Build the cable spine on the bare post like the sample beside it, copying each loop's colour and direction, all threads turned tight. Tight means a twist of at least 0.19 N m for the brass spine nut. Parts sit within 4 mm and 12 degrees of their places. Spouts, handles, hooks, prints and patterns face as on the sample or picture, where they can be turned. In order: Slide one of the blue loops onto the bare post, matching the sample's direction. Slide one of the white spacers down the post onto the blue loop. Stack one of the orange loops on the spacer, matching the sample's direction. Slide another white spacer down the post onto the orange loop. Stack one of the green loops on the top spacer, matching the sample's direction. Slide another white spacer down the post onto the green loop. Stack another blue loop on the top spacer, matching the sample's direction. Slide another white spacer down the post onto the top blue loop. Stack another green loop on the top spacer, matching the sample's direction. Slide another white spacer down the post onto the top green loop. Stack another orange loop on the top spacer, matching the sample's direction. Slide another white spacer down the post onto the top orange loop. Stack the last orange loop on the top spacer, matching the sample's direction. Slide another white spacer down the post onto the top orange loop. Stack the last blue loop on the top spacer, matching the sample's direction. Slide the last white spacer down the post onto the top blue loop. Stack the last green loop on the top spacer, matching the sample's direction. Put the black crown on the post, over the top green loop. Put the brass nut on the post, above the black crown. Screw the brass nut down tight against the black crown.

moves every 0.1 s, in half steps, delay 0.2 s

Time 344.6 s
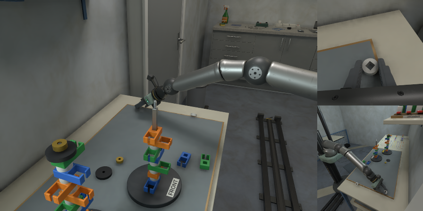C527 R474633510432562539549500587029e586563444

R513436420498484499500
R513438408498482499500
R514440407500480500500
R512442406500480500500
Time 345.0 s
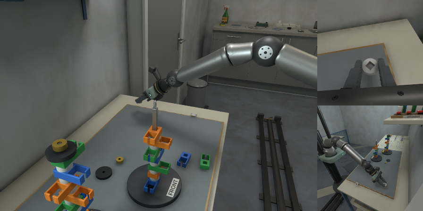C527 R476620498428561533542500591029e590543442

R512442406498480499500
R513442404498480499500
R515442405500480500500
R515442405500480500500
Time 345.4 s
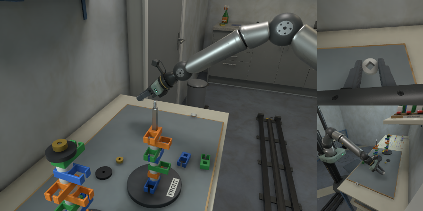C527 R479606477424562522528500596029e598526438

R513444404498480499500
R513444404498480499500
R515444405500478500500
R516446403500478500500
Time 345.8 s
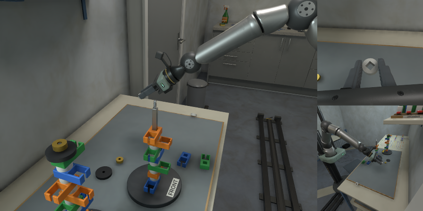C527 R482594456422562511514500599029e606513434

R515446405500480500500
R514446402500480500500
R515446400500478500500
R516450403498478499500
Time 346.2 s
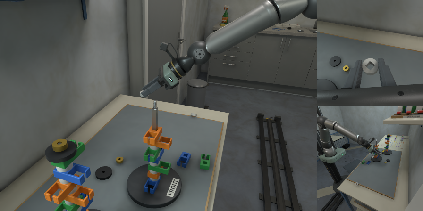C527 R486582435421562499498500600029e613505430

R517450401498478499500
R518452400500476500500
R518452400500476500500
R518458400500476500500
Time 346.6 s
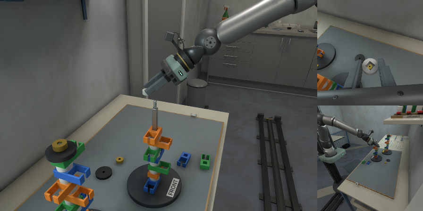C527 R490570413423562486482500598029e619499427

R518462400500476500500
R518472416498478499500
R513486441498484499500e499504511
R507496467499490502500
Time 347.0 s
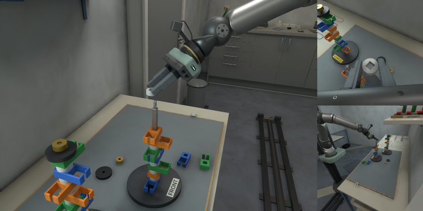C527 R494560390426562472464499593029e621497425

R503500486
hold
hold
hold
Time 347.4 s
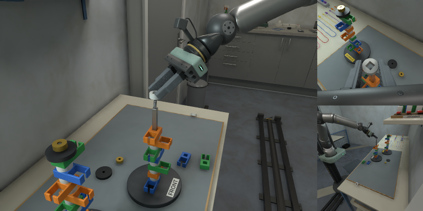C527 R496559382429561466457500590029e621497426

hold
R497510501501500498500
R497520501
R498528499
R500530500
R500524500
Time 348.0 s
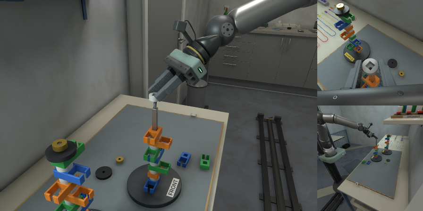C527 R496561382429562466456500590029e620498426

R500518500
R502514501
R502510501
R500506500
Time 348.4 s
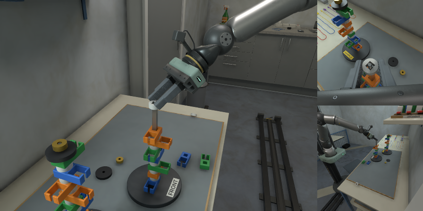C527 R496566382429562466456500590029e618499427

hold
hold
hold
R500516500
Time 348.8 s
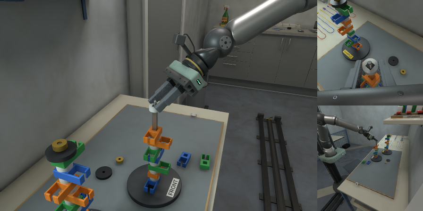C527 R496568382429562466457500590029e618499427

R500538500
R500558500
R500564500
R500548500
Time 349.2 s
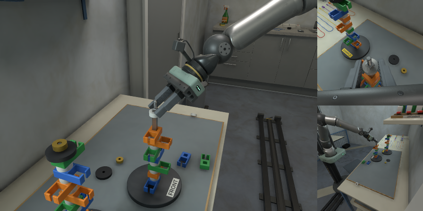C527 R496573382429562466456500590029e617500427

R500528500
R500510500
hold
hold
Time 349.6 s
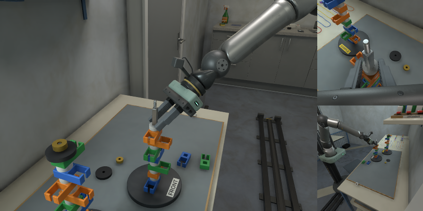C527 R496582382429562466456500590029e613503428

hold
R500498500500500500540
R500500500500500500540
R500500500500500500535
hold
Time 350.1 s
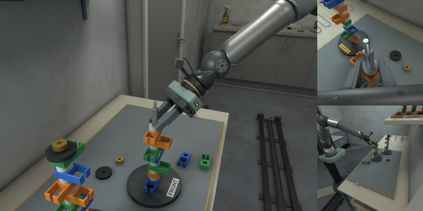C527 R496582382429562466456500590043e613504428

hold
hold
R505494503
R516486509
R530484517500502500500
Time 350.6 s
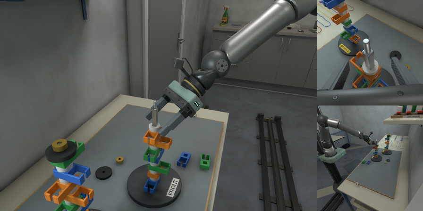C527 R496582382429562466456500590078e613504428

R540490523499508497500
R544510527500518496500
R543534529503528495500
R539552529502532492500
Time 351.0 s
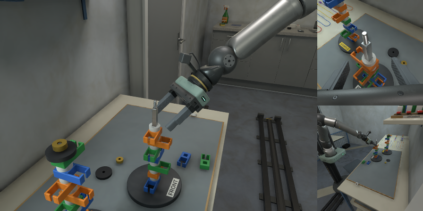C527 R502579385429563468459500591078e619500429

R535558531502534492500
R535562536500536491500
R535560531500536491500
R534562533500536491500
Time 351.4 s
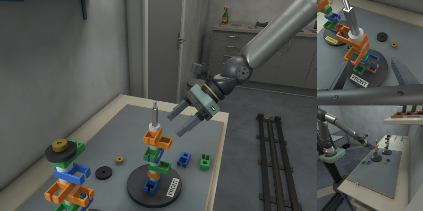C527 R510590392427566485481501598078e621492412

R532562532502536492500
R533564530500536491500
R535564531500536491500
R534564533500536491500
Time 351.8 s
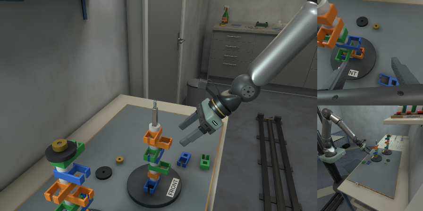C527 R518603399430571505508501600078e617492395

R532566529498534492500
R527560522498526495500
R517548514500516496500
R508530507499508497500
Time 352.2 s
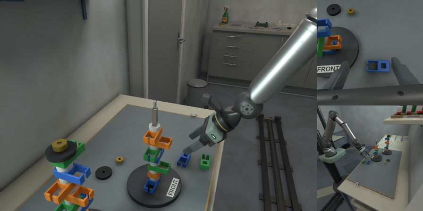C527 R525617406438575522534501594078e609497384

hold
R502504501
hold
hold
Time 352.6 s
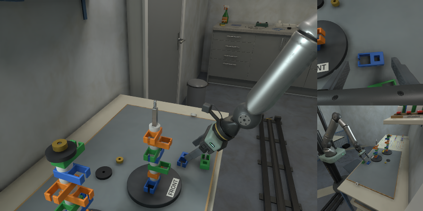C527 R527624408441576527542501591078e605500382

R491510504
R482522508
R474540510501502498500
R474548510
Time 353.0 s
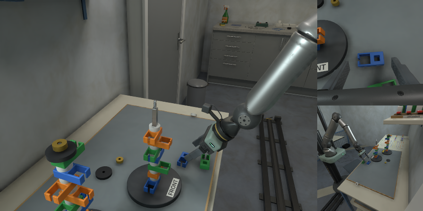C527 R527625408441576526542501591078e604501382

R483540506
R496526503
hold
hold
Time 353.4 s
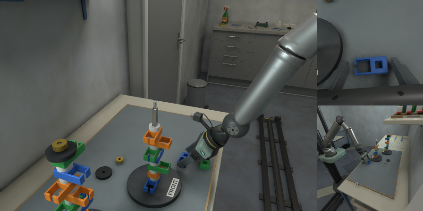C527 R522634410442577527543500591078e596508383

R499500502
hold
R500500500
hold
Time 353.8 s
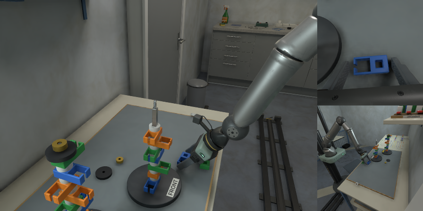C527 R522635410442577527542500591078e595509384

R500500500500500500460
R500500500500500500460
R500500500500500500460
R500500500500500500490
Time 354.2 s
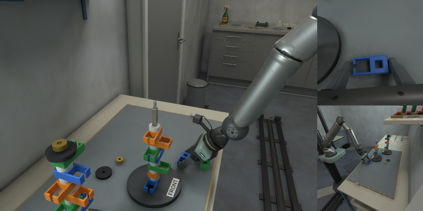C527 R522636410442577527542500591061e595509384

R500492500500500500490
R500478500500500500490
R497456496500494500500
R492432489500482500500
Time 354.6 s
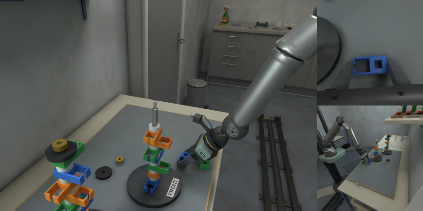C527 R522634410442577527542500591061e595509384

R488416484500474500500
R484418480500468500500
R482424476500464500500
R482426479500464500500
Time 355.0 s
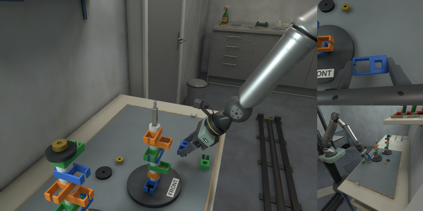C527 R520619407439577519529500596061e604500386

R483426477498464499500
R483428477498462499500
R482430479500462500500
R483432477499464502500
